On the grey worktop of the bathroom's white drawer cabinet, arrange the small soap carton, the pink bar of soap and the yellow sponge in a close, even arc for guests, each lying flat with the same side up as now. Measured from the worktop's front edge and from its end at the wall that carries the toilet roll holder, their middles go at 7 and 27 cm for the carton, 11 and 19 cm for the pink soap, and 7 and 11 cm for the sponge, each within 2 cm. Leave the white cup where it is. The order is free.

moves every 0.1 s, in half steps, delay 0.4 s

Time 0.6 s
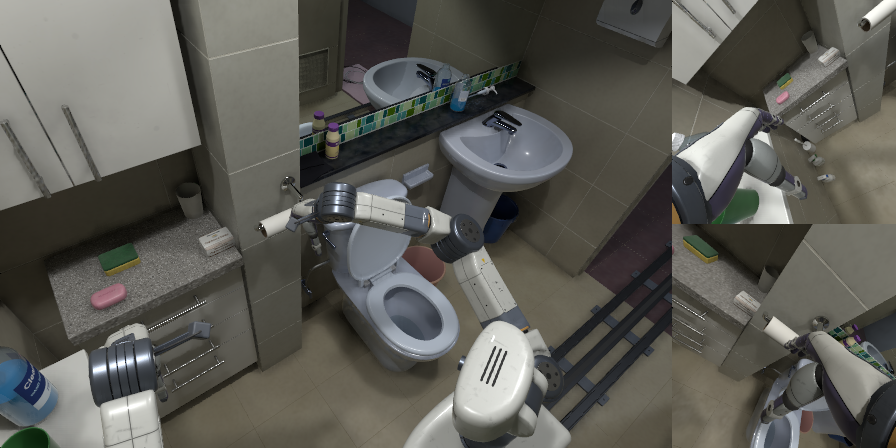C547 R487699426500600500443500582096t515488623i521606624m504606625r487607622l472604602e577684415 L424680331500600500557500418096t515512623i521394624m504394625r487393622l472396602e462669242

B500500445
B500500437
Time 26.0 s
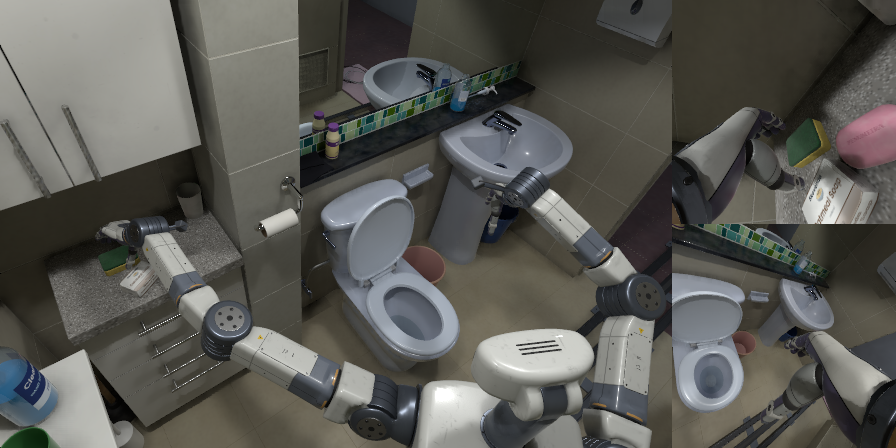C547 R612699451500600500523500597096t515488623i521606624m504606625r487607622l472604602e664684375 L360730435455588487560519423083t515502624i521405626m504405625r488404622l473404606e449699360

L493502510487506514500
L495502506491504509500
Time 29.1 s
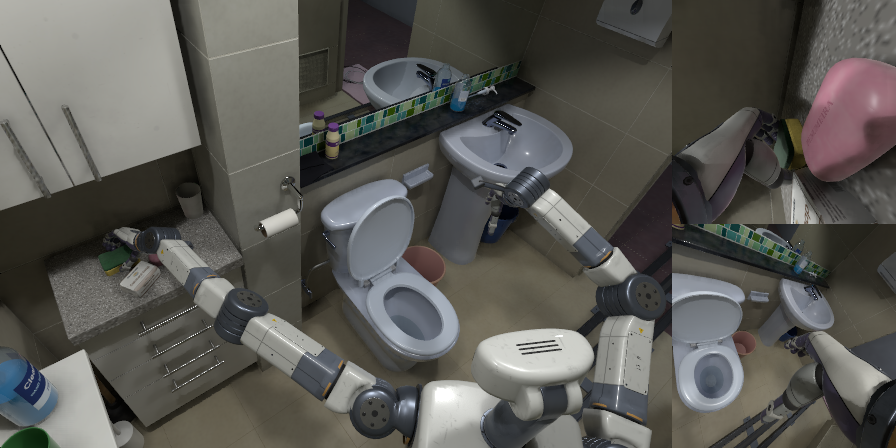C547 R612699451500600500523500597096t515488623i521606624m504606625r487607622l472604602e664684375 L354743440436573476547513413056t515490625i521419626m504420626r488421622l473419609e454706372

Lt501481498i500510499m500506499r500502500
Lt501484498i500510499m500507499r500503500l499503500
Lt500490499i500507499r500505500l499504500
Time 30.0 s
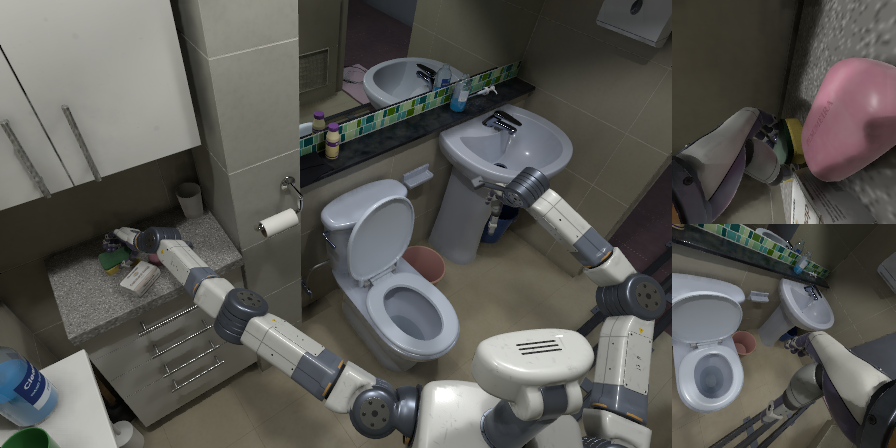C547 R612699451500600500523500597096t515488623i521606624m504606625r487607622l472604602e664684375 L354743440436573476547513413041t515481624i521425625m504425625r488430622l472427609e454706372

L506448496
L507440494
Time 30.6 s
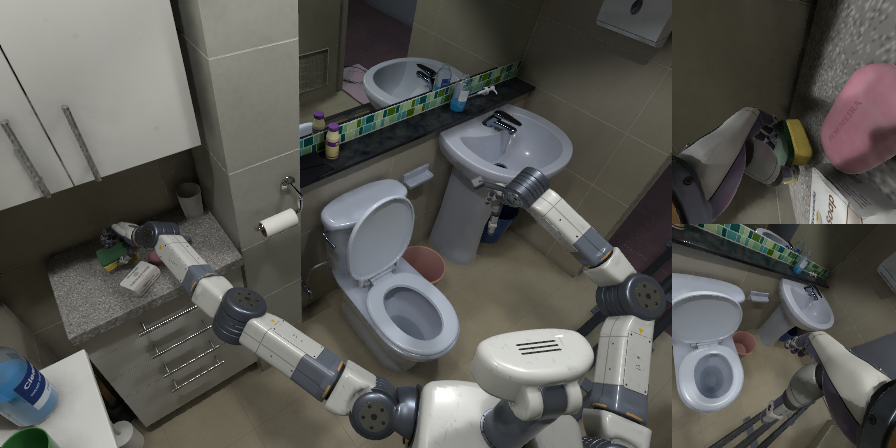C547 R612699451500600500523500597096t515488623i521606624m504606625r487607622l472604602e664684375 L355735439436573476547513413043t515484625i521426625m504426625r488432622l472430609e453703371

hold
hold
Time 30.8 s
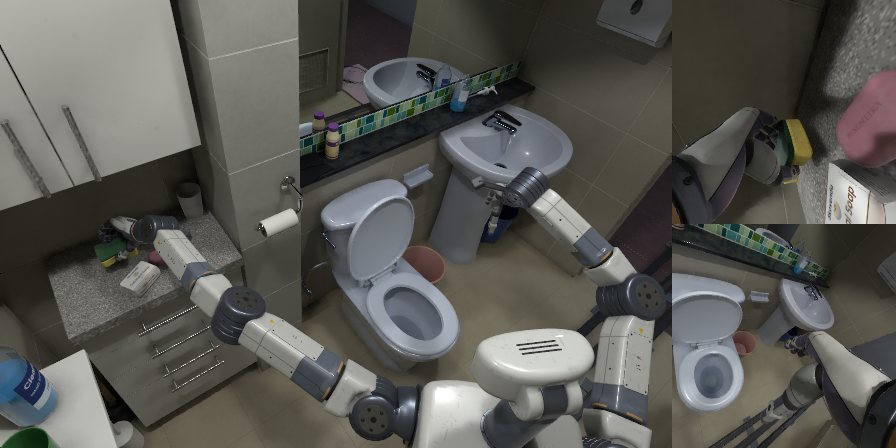C547 R612699451500600500523500597096t515488623i521606624m504606625r487607622l472604602e664684375 L356730439436573476547513413043t515484625i521426625m504426625r488432622l472430609e453700369

L515502500500504500500
L531500503500510500500
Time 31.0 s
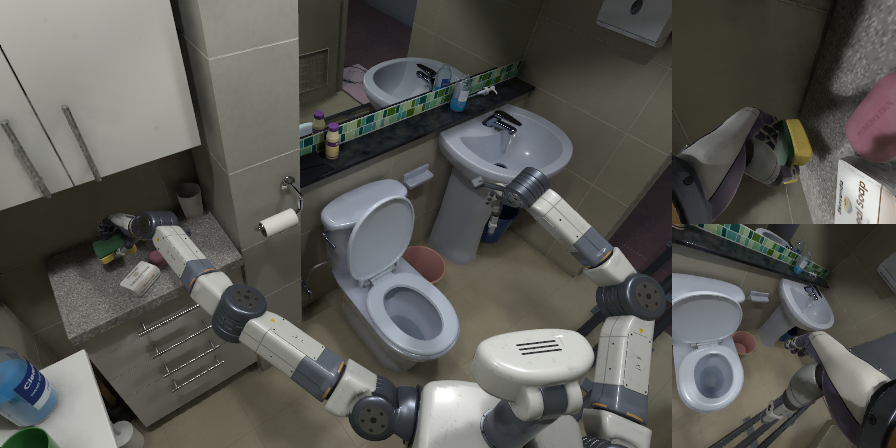C547 R612699451500600500523500597096t515488623i521606624m504606625r487607622l472604602e664684375 L356727438436573475547512413043t515484625i521426625m504426625r488432622l472430609e454699370

L542500503500512500500e465514432
L549502504500514500500e463546440
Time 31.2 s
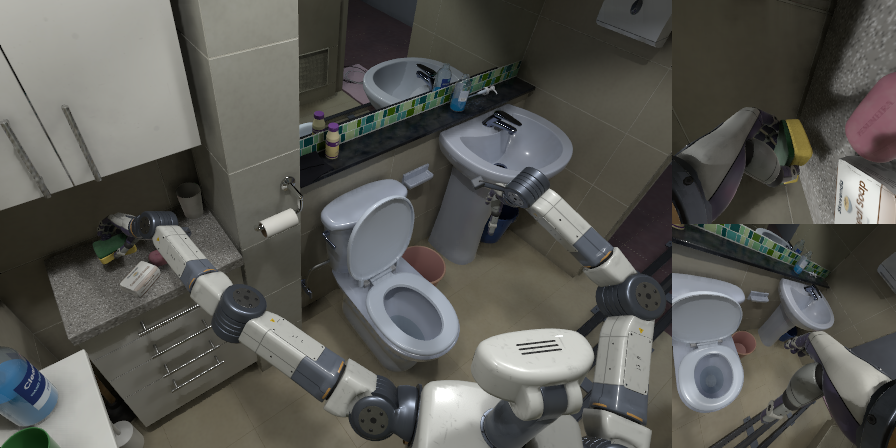C547 R612699451500600500523500597096t515488623i521606624m504606625r487607622l472604602e664684375 L356727438436573475547512413043t515484625i521426625m504426625r488432622l472430609e454699370

L556504507500516500500e466582443
L563502511500518500500
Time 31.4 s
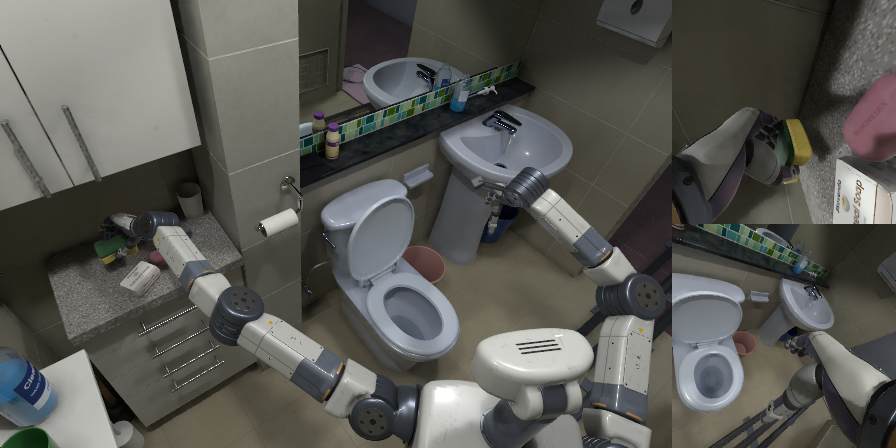C547 R612699451500600500523500597096t515488623i521606624m504606625r487607622l472604602e664684375 L358728439436573476546512412043t515484625i521426625m504426625r488432622l472430609e453698368

Re500498500 L578498511500520500500e491632490
L594498511500526500500e505636502
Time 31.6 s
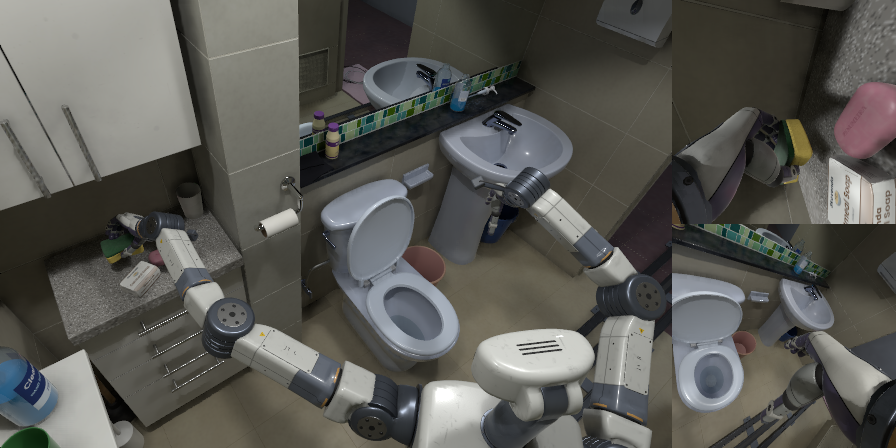C547 R612699450500600500523500597096t515488623i521606624m504606625r487607622l472604602e664684375 L362727439434573479542512410043t515484625i521426625m504426625r488433622l472430609e449698361

L600502507500528500500
L602502506500528500500
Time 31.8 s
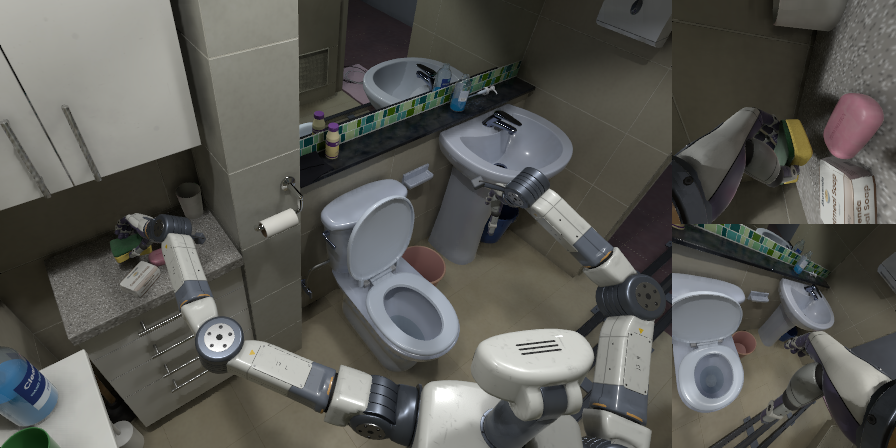C547 R612699451500600500523500597096t515488623i521606624m504606625r487607622l472604602e664684375 L368728440433573483536512407043t515484625i521426625m504426625r488433622l472430609e446706355

L602504506498528499500
L602508508498528499500
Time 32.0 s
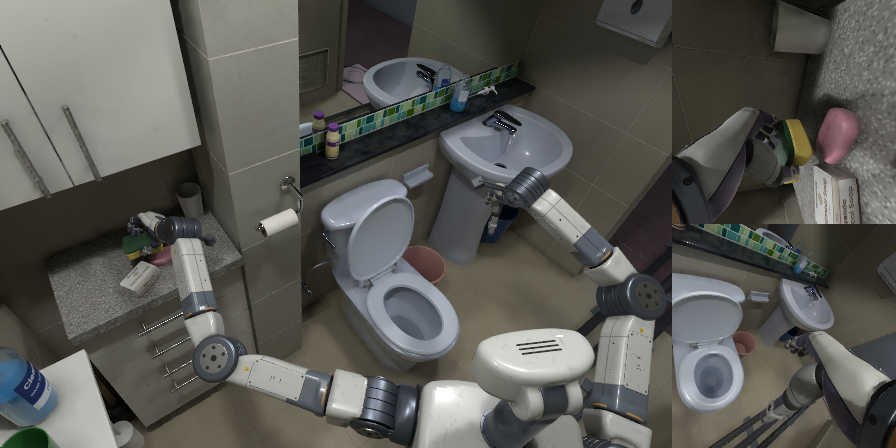C547 R612699450500600500523500597096t515488623i521606624m504606625r487607622l472604602e664684375 L374727442432573487531512406043t515484625i521426625m504426625r488433622l472430609e444719353

L585524510498524499500
L568544509498520499500
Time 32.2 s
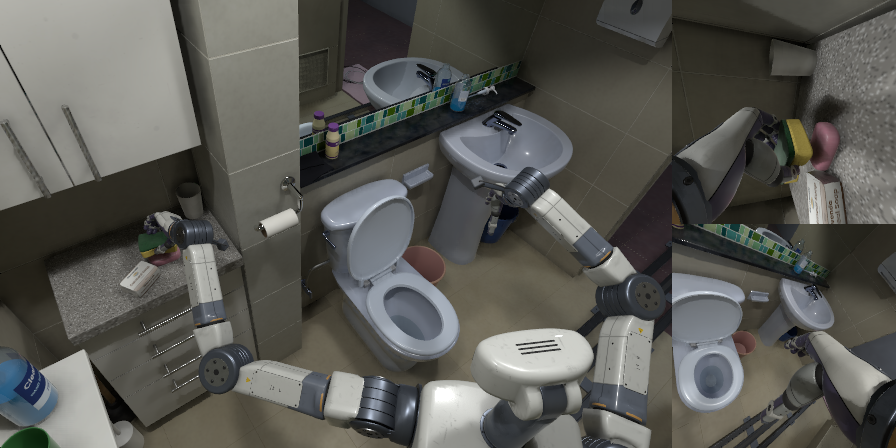C547 R612699451500600500524500597096t515488623i521606624m504606625r487607622l472604602e664684375 L386727443431573496519513403043t515484625i521426625m504426625r488433622l472430609e446731354

L540558504498512499500
L519562502498506499500
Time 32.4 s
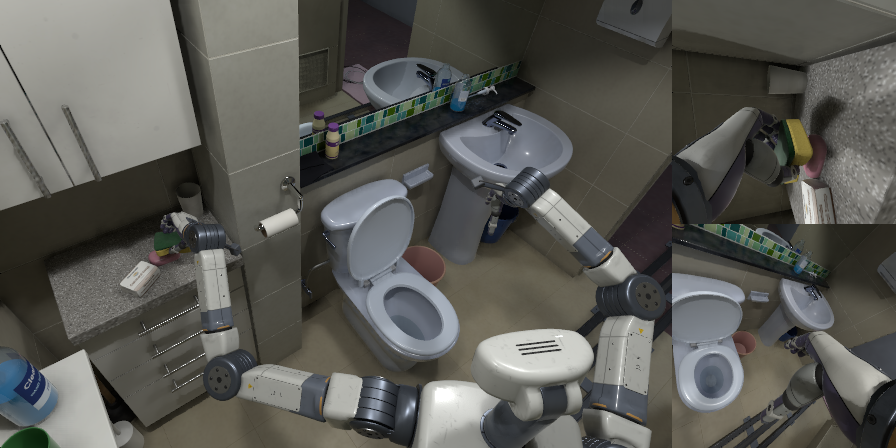C547 R612699451500600500523500597096t515488623i521606624m504606625r487607622l472604602e664684375 L397727444431572503510513401043t515484625i521426625m504426625r488433622l472430609e447738354

L504554502
L499542502
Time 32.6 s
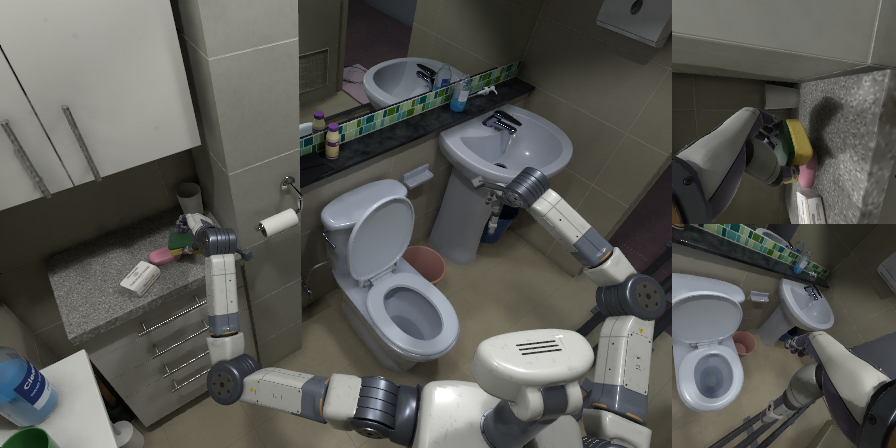C547 R612699451500600500523500597096t515488623i521606624m504606625r487607622l472604602e664684375 L405730445431572508502513401043t515484625i521426625m504426625r488433622l472430609e448743353

L500526500
L500514500
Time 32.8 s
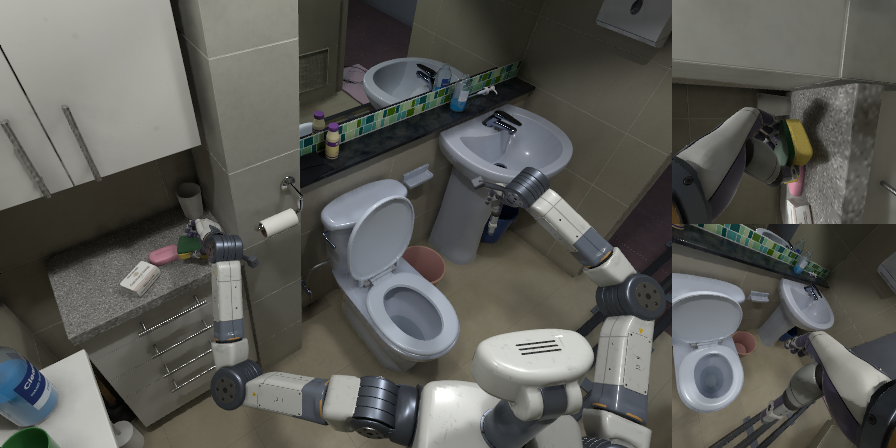C547 R612699451500600500523500597096t515488623i521606624m504606625r487607622l472604602e664684375 L408735446432572511498513401043t515484625i521426625m504426625r488433622l472430609e450748352

hold
hold
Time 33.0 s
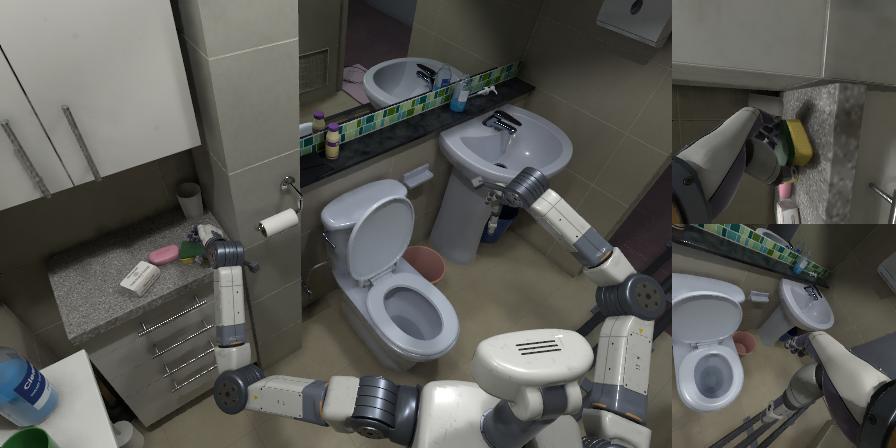C547 R612699451500600500523500597096t515488623i521606624m504606625r487607622l472604602e664684375 L409740446432572511498513401043t515484625i521426625m504426625r488433622l472430609e451752351

hold
Lt500495499i500501500m500501500r500497500l500497501
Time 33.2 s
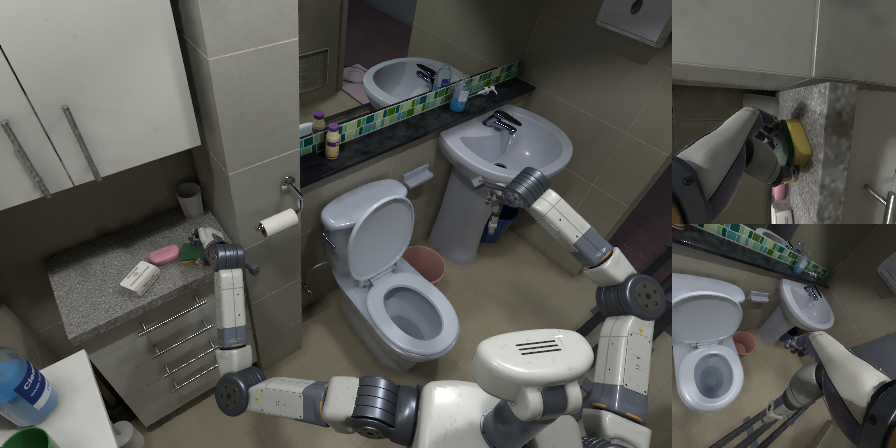C547 R612699451500600500523500597096t515488623i521606624m504606625r487607622l472604602e664684375 L409743446432572511498513401043t515484625i521426625m504426625r488433622l472430609e452754350

Lt500503500i500493501m500493501r500488501l500489501
Lt500510500i500486500m500486500r500481500l500481500
Lt500511500i500487500m501486500r500484500l500482498
Lt500509499i500489499m501488499r500488499
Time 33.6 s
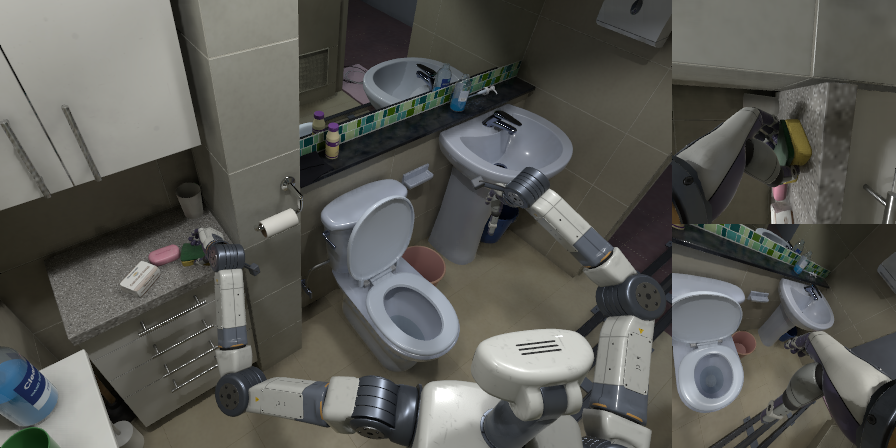C547 R612699451500600500523500597096t515488623i521606624m504606625r487607622l472604602e664684375 L409743446432572511498513401043t515484625i521426625m504426625r488432622l472430609e452754350

Lt500505500i500496500m500495500
Lt500501500m500499500r500496500
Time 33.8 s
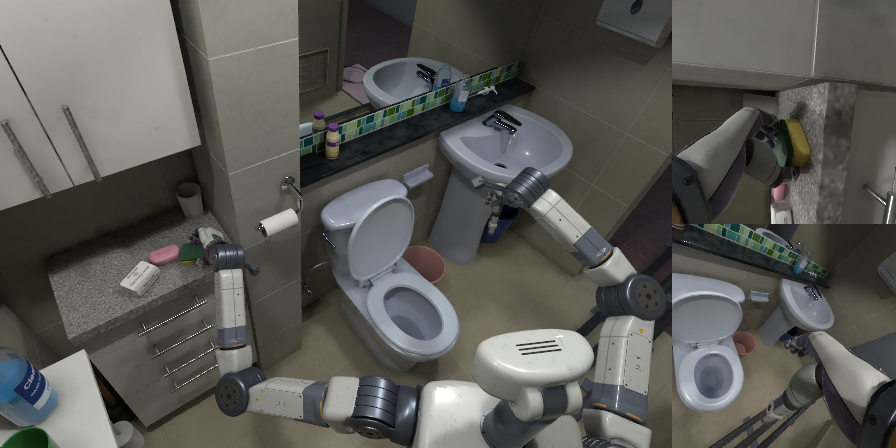C547 R612699451500600500523500597096t515488623i521606624m504606625r487607622l472604602e664684375 L409743446432572511498513401048t515486624i521423626m503424625r488429622l472426610e452754350

hold
Li500501500
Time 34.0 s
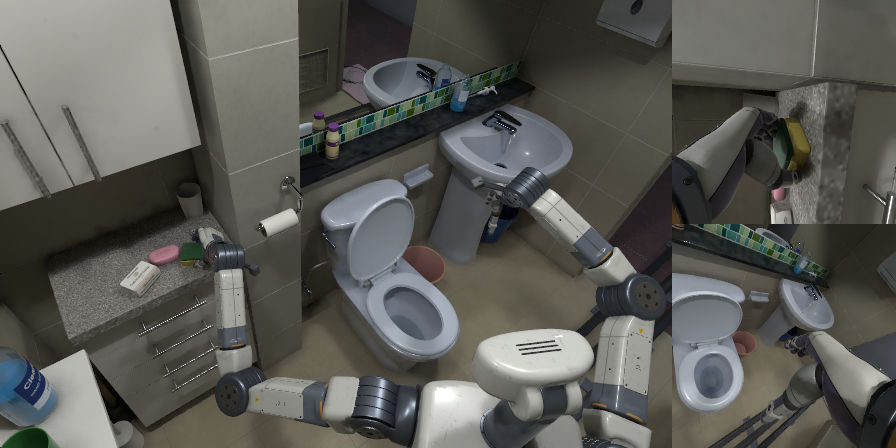C547 R612699451500600500523500597096t515488623i521606624m504606625r487607622l472604602e664684375 L409743446432573511498512401068t515494625i521412626m504412625r488414622l472410609e452754350

hold
hold
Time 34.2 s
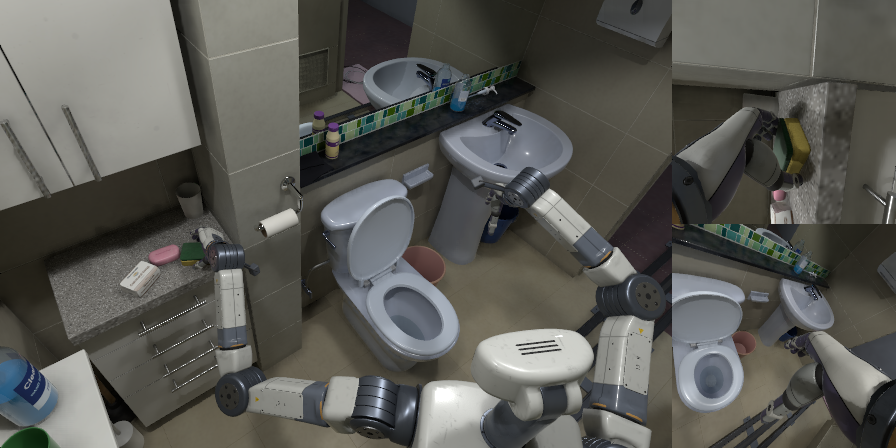C547 R612699451500600500523500597096t515488623i521606624m504606625r487607622l472604602e664684375 L409743446432573511498512401074t515497624i521409626m504409625r488410622l473409609e452754350

L500474500
L500446496501500498500
L504422476500498491500
L508422449497496483500
L512432424496492474500
